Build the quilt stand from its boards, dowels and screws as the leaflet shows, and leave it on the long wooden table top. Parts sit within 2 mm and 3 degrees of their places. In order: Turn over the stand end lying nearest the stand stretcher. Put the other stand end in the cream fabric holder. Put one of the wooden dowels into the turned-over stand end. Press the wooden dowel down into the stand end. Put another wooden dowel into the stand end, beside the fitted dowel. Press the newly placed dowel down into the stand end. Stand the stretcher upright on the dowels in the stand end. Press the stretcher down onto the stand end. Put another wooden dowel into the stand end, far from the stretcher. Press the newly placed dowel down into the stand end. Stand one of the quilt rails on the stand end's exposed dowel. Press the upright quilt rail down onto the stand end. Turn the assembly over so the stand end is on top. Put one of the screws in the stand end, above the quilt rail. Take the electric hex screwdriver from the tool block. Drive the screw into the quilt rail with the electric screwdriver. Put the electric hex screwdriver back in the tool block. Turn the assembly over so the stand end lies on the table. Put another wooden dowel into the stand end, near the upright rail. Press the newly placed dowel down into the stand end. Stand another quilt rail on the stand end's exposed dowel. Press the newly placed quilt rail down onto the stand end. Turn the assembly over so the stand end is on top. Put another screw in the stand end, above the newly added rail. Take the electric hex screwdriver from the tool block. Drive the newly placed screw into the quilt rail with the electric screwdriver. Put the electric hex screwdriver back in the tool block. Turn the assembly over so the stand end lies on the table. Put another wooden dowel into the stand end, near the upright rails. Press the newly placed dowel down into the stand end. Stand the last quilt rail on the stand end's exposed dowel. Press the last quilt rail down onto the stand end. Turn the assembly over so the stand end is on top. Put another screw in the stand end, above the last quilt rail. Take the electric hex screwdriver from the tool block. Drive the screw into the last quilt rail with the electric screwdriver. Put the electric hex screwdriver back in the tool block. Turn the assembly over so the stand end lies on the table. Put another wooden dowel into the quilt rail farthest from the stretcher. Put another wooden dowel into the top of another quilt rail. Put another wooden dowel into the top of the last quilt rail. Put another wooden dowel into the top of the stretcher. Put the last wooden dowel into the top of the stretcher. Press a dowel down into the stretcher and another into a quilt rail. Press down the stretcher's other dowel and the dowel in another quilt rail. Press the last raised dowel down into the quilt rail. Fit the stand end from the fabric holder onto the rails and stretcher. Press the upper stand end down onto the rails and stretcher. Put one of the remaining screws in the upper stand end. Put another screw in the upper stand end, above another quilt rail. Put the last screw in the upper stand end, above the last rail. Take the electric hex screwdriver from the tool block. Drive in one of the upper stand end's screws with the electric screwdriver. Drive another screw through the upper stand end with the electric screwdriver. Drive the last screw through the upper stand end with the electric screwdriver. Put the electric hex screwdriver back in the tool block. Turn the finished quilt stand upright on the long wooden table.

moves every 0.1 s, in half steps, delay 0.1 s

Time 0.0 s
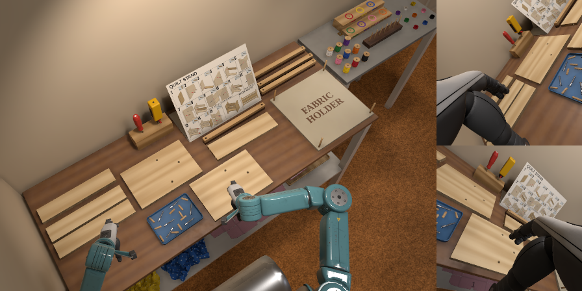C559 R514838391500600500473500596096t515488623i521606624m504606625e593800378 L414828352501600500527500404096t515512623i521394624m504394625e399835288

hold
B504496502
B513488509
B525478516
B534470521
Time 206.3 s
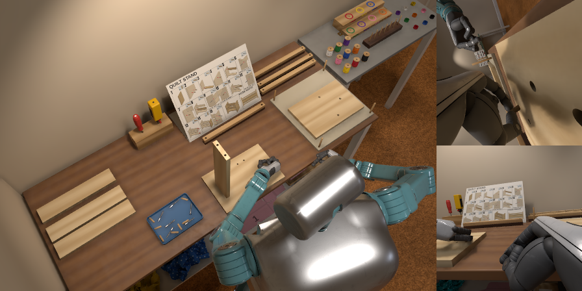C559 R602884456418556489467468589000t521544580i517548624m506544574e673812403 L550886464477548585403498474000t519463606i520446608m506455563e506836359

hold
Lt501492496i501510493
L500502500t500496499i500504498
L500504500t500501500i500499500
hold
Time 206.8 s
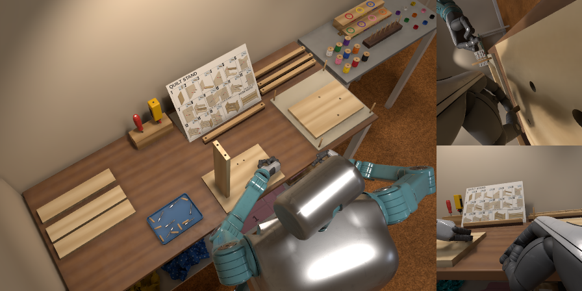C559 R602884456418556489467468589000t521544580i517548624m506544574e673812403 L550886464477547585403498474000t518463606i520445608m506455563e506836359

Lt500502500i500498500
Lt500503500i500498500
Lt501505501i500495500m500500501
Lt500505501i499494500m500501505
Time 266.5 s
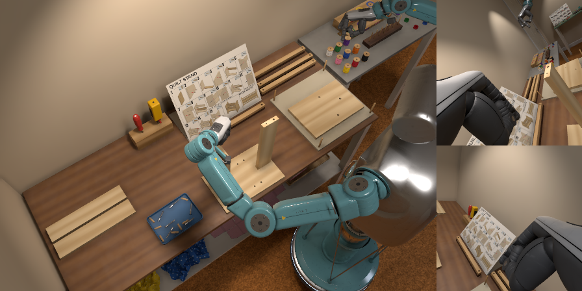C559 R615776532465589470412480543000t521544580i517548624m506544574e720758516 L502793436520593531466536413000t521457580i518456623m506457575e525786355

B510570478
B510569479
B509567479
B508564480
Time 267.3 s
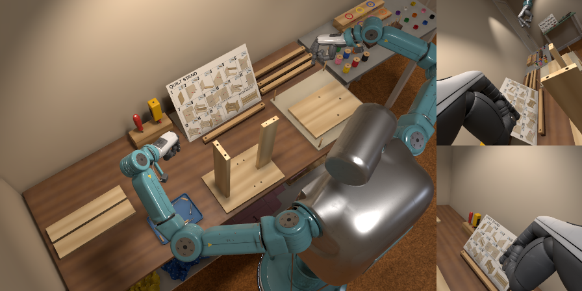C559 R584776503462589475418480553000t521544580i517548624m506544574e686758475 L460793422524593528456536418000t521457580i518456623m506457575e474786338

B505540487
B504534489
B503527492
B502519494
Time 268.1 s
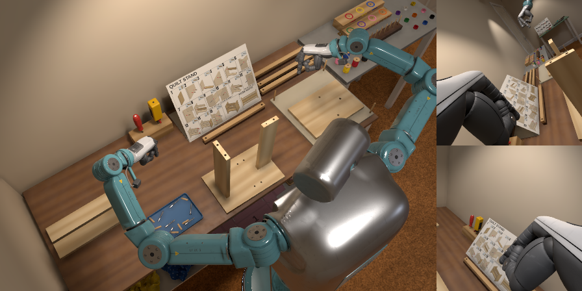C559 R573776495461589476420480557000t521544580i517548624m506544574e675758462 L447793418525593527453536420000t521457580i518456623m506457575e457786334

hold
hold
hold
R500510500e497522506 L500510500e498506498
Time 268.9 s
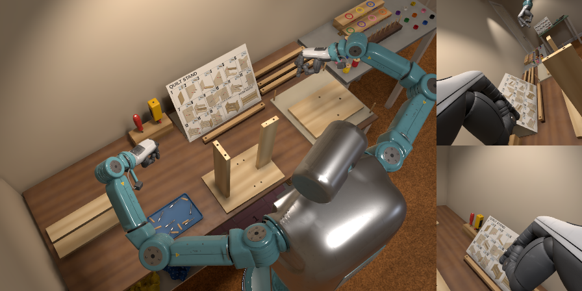C559 R573786495461589476420480557000t521544580i517548624m506544574e674770464 L447802419525593527453536420000t521457580i518456623m506457575e456792333

R500548500e497562508 L500548500e495540494
R500544500e495558508 L500544500e494540496
R500540500e495556508 L500540500e494540497
R500540500e495554508 L500540500e494540497
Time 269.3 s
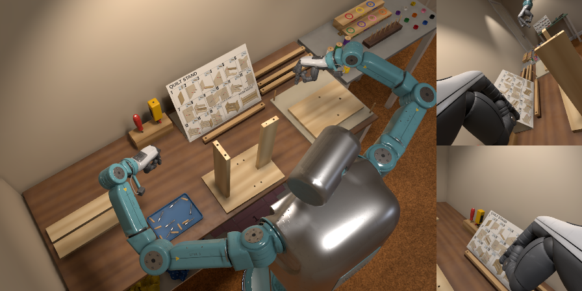C559 R573794495461589476420480557000t521544580i517548624m506544574e673783466 L447811419525593527453536420000t521457580i518456623m506457575e455801332

R500540498e495556508 L500540500e494538496
R500538498e495556508 L500538500e494536496
R500532498e493554509 L500532498e494534496
R500520498e491548511 L500518498e494528497
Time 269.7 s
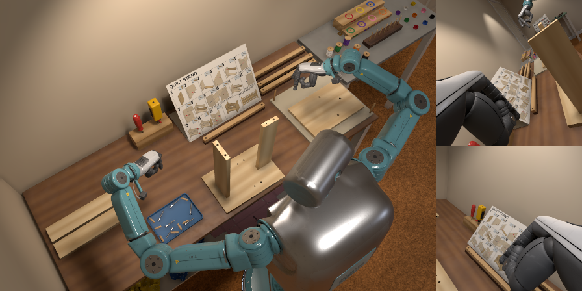C559 R573802495461589476420480557000t521544580i517548624m506544574e672795467 L447819419525593527453536420000t521457580i518456623m506457575e454808331

R500506498e493530507 L502504498
hold
R502498500
hold
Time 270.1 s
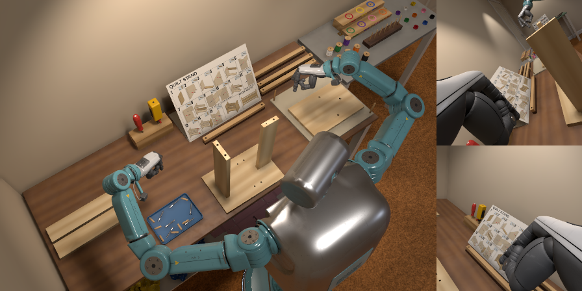C559 R574802495461589477420480557000t521544580i517548624m506544574e671798468 L447819418525593527453536420000t521457580i518456623m506457575e453810331

hold
hold
R500504500496502500500
R498510498486504499500
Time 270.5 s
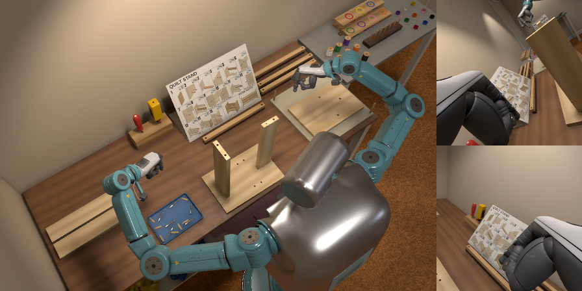C559 R574802495461589476420480557000t521544580i517548624m506544574e671798468 L447819418525593527453536420000t521457580i518456623m506457575e453810331

R494522496472508496500
R493534493458512494500
R491542491443516491500
R489550489429522486500
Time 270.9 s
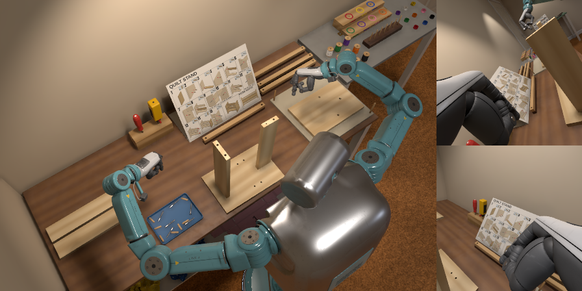C559 R572808493461580454425501566000t521544580i517548624m506544574e669800470 L447819418525593527453536420000t521457580i518456623m506457575e453810331

R487558487417528481500
R485564483410532474500
R488568481402536468500
R488570479397538461500
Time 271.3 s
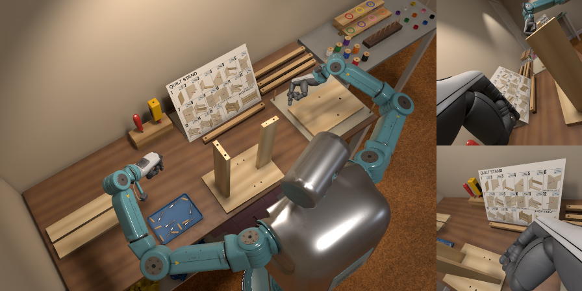C559 R569820488458546421446557562000t521544580i517548624m506544574e663805473 L447819418525593527453536420000t521457580i518456623m506457575e453810331

R490572479394540453500
R490572477393538443500
R492572477395536437500
R496572476400532431500e463528511
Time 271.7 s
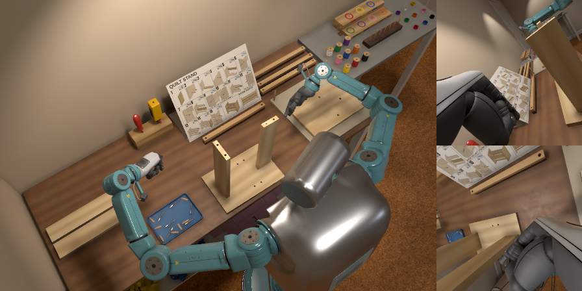C559 R567835482441496420495600498000t521544580i517548624m506544574e656812476 L447819418525593527453536420000t521457580i518456623m506457575e453810331

R500570474404528428500
R502568474410524426500
R504564474416518427500
R508556475426512429500
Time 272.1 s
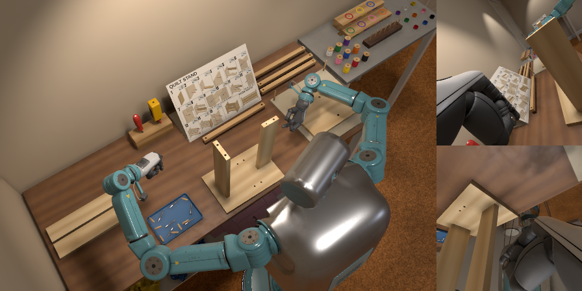C559 R566847478425485436533575443000t521544580i517548624m506544574e648819477 L447819418525593527453536420000t521457580i518456623m506457575e453810331

R510550477433508434500
R510544479443504441500
R510536481450502448500
R510528483460500456500
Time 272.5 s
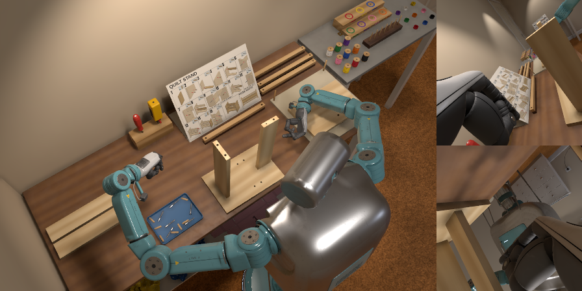C559 R568856474417494444553524419000t521544580i517548624m506544574e643824477 L447819418525593527453536420000t521457580i518456623m506457575e453810331

R509522487471498467500
R507514491480498478500
R503508494487500487500
hold
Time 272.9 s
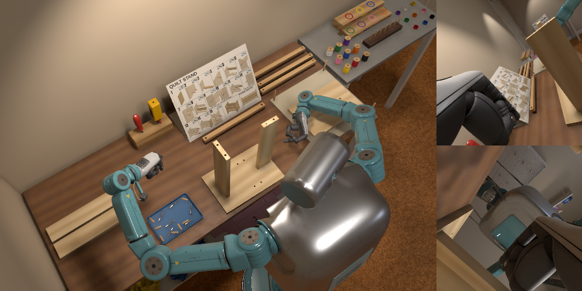C559 R570860472417500444556500417000t521544580i517548624m506544574e641827476 L447819418525593527453536420000t521457580i518456623m506457575e453810331

hold
hold
Lt500499502i499495502
Lt499501518i498481505m500499511
Lt497518538i497462505m499490531
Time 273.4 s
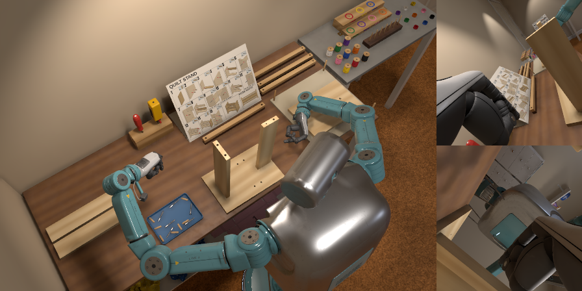C559 R570860472417500444556500417000t521544580i517548624m506544574e641827476 L447819418525593527453536420000t521456585i517450625m506457577e453810331

Lt495542540i501452501m498461546
Lt495552524i505459497m498441537
Lt497539507i505474496m499449518
Lt499518499i503488497m500472503
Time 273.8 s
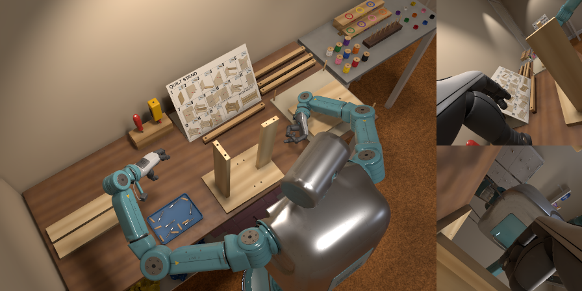C559 R570860472417500444556500417000t521544580i517548624m506544574e641827476 L447819418525593527453536420089t515505625i520399626m504404626e453810331

Lt500507498m501490499
Li501497499
Rt500500502i499503501m500500501
Rt499498518i499516504m500501510
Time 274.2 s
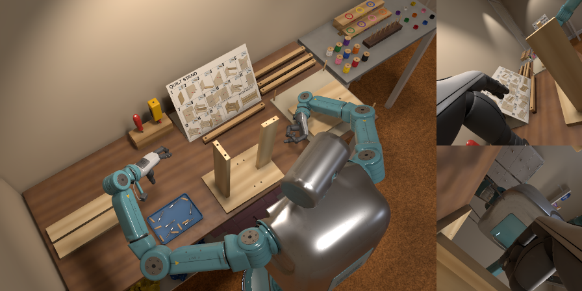C559 R570860472417500444556500417000t521544581i517548625m506544575e641827476 L447819418525593527453536420096t515512623i521395624m504394625e453810331

Rt497481538i500537504m499513533
Rt495458540i502546500m498543547
Rt495448524i504540496m499557538
Rt497461506m499549516
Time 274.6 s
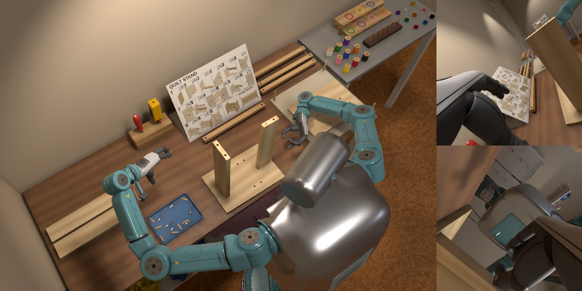C559 R570860472417500444556500417063t516508625i518591628m504580623e641827476 L447819418525593527453536420096t515512623i521395624m504394625e453810331

Rt499482499i503514497
Rt500493498i502509497m500510499
hold
Ri500502499
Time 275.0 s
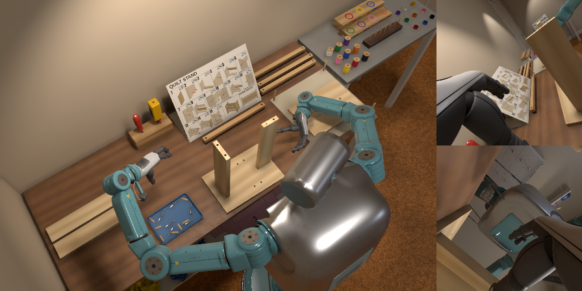C559 R570860472417500444556500417096t515489623i521605624m504606625e641827476 L447819418525593527453536420096t515512623i521395624m504394625e453810331

hold
Rt500504501i500497501m500499500
R488506497500498500500t500512501i500488501m500493500 L510508501499496494500
R471512491t500517501i500484501m500488500 L526518502497492484500
R465514489t500514500i500486500m500488500 L534530503496488472500
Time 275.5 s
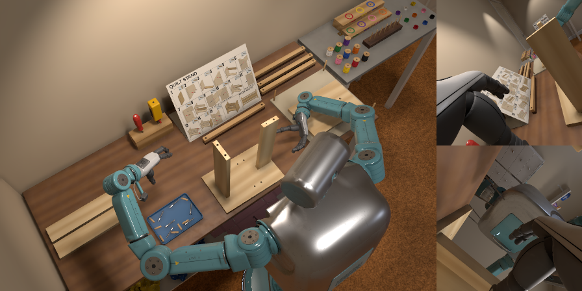C559 R568861472417500444556500417089t515496624i521597625m504602625e638828476 L449820419527592527456537419096t515512623i521395624m504394625e453811329

R471512491t500512500i500488500m500488500 L538538503495484463500
R482508494t500513500i500487500m500488500 L540546501494482457500
Rt500514500i500487500m500488500 L542550502492480451500
Ri500495500m500488500 L544552502492480449500
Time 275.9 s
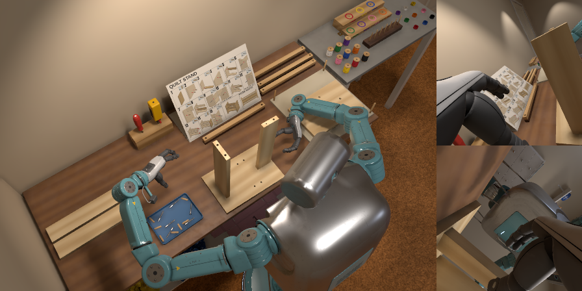C559 R563863470417500444556500417055t515513624i521580625m504586625e635830476 L457828419548583528477543413096t515512623i521395624m504394625e456815322

Rt500503500i500495500m500489500 L546554502492480449500
Rt500502500m500495500 L546554502492480449500
Rt500499500i500499500m500501500 L546556502490480449500
Rt501512498i500492499m500497499 L548556502490480449500
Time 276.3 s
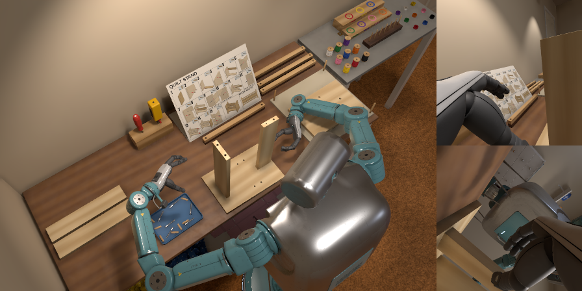C559 R563863470417500444556500417040t515519624i521574625m504575625e635829476 L468838420571562533506541409096t515512623i521395624m505394625e459820316

Rt500501500i500499500m500498500 L548556500492480451500
Rt500510498i500493499m500495499 L548554500492478451500
Rt499495501i500503501m500499501 L548554500492478449500
L550556500492480449500
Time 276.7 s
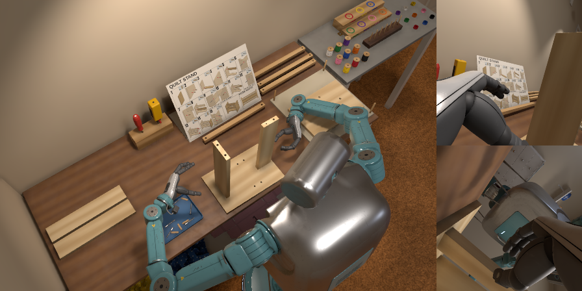C559 R563863470417500444556500417029t515526623i521569625m504572625e635829476 L478849420584536542533528410096t515512623i521395624m505394625e463827311

L550556502492480451500
Ri500502500 L546550502492482455500
L540542499493484461500
L530530501496488474500
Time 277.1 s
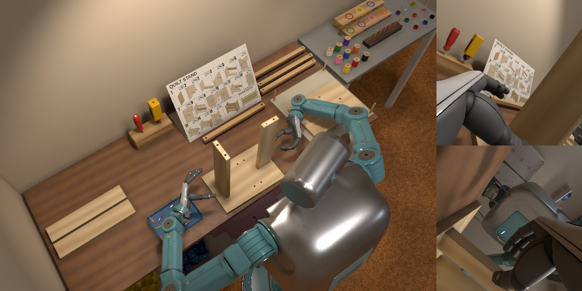C559 R563863470417500444556500417037t515521624i521573626m504573626e635829476 L488859421585509552551508415096t515512623i521395624m505394625e471838308

L520520500498494482500
L510510501499496490500
hold
hold
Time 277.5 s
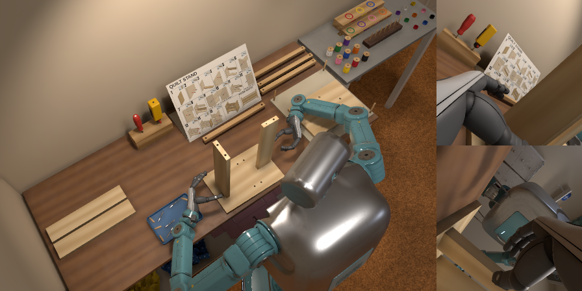C559 R563863470417500444556500417037t515520624i521573626m504573626e635829476 L492862421583500556556500417096t515512623i521395624m505394625e474841307

hold
hold
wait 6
R483500489 L513500509
R464498475 L527500518
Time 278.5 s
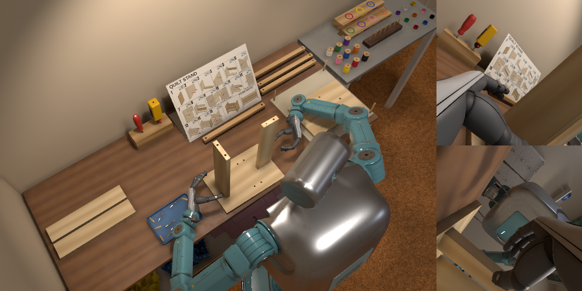C559 R563863470417500444556500417037t515520624i521573626m504573626e635830476 L492862421583500556556500417096t515512623i521395624m505394625e474842308

R449498464 L534498525
R447500463 L534498525
R456500470 L530498523
R470500479 L521500516
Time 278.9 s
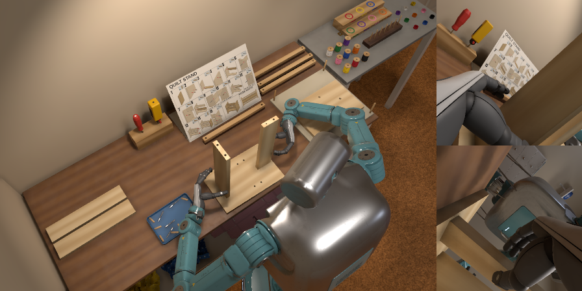C559 R552863463418500443557500418037t515520624i521573626m504573626e631831476 L499862426583500556556500417096t515512623i521395624m505394625e475845311

R485500489e496494500 L511500507
hold
L500500500
hold
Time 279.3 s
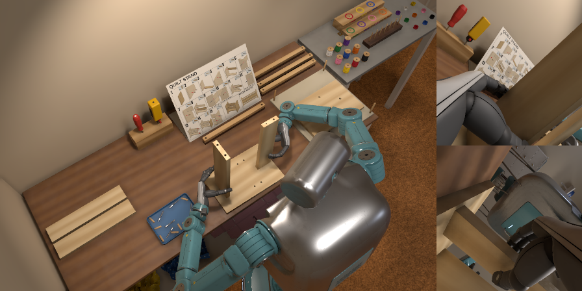C559 R550863461417500444556500417037t515520624i521573626m504573626e630831476 L501862428583500556556500417096t515512623i521395624m505394625e476846312

hold
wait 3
R500500500500502500500t500504500i500496500m500496500 Lt500491502i500503501m500504500
Rt500510500i500491500m500490500 L500502500498500502500t500490502i500509501m500510500
Rt500513500i500487500m500487500 Lt500491501i500512500m500513500
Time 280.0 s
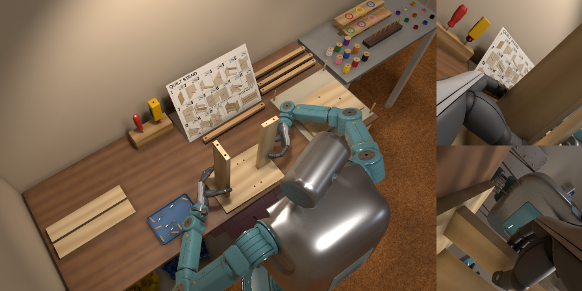C559 R550863461417500444556500417030t515524624i521569626m504569626e630831476 L501862428583500556556500417093t515506624i521399626m505398625e475845312

Rt500512500i500488500m500489500 L500500500t500499500i500508500m500505500
Rt500504500i500494500 Lt500482502i500506502m500502501
Rt501506498i500494498m500496498 L500500498t501462501i499517504m500507501
Rt503522491i499485493m500491495 Lt502448496i499528503m500514500
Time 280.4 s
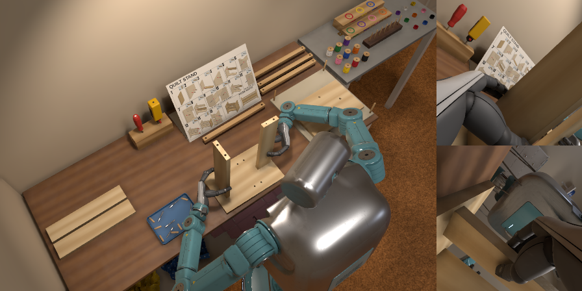C559 R550863460417500444556500417015t515531625i521561626m504561627e630831476 L501862428583501556556500417086t515503624i521402626m505402625e475845312

R498498502t505535483i499478489m501487493 L500498502t502453496i499531502
R500494502t505537481i498476488m501486493 L500494502t502453494i499534501m500517499
R500490500t505539479i496474488m501485493 L500490502t503453494
R500490500t504540478i493475487 L500488500
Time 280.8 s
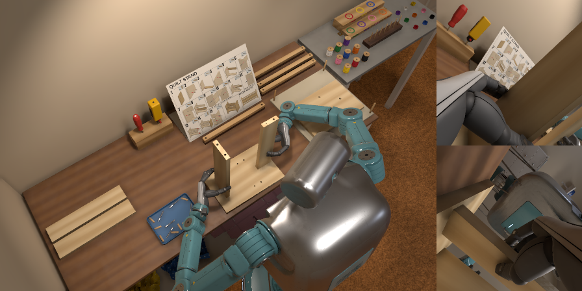C559 R550862461417500444556500417011t517533624i526559625m505560625e631831476 L501862428582501557557499418084t514501625i521402626m504402626e475845312

R500488500t504539479 L500488500
Rt504537481i497474488
Rt504535482i499476489m499486493
Rt504534483i499477489
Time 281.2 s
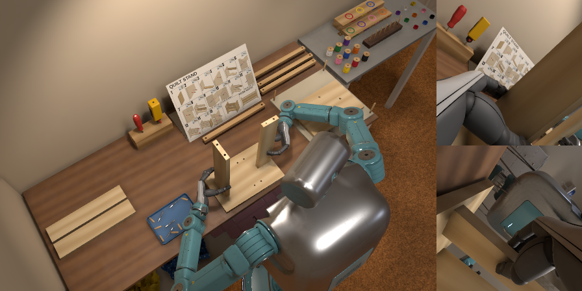C559 R549861461417500444556500417011t516534624i521560625m505560626e631830476 L501861428583501556556499417084t513501625i520403626m504402625e474844312

Rt503532485i499478491m500487494
Rt504531486i500479491m501488494 Lt507452494i500531500
R502492498t503529487i498480492 L502490498
R502476498t501528488i496481492m500489495 L502470498502502500500
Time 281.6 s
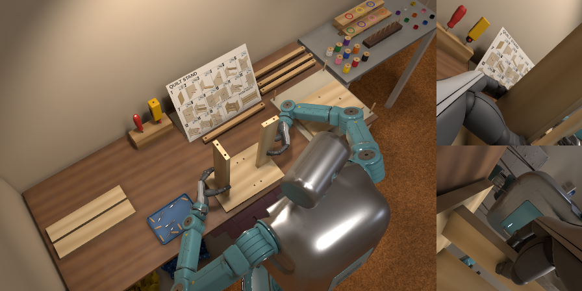C559 R549861461417500444556500417012t517533624i524560625m504560626e631830476 L501861428583501556556500417084t513501625i520403626m504402625e474844312

R504458498502500502500 L502454498504502502500
R502448500508500505500 L500448498510500505500
R500450500515500509500 L500450498515500509500
R500458500523500516500 L500458500523500516500
